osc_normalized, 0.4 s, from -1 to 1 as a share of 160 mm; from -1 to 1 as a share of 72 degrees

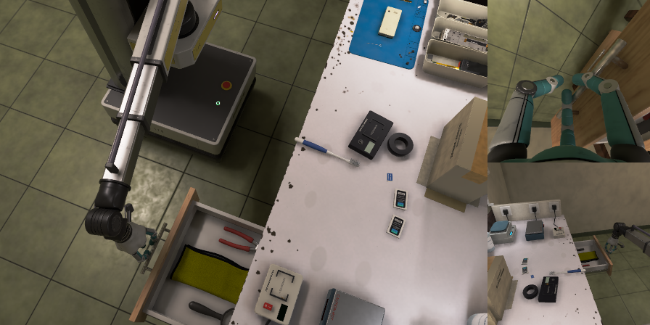R 276 -745 25, 24 1 -97, 97 1 24, 18, tips 0 -18 147, 16 5 146, -15 5 145. Camera 638 -835 1242, -14 35 -93, 93 36 0

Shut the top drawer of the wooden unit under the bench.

[0.548, 0.012, -0.001, 0.000, 0.000, 0.001, 0.68, 0.000, 0.000, 0.000, -0.002, 0.019, 0.002, 0.002, 0.020, 0.004]
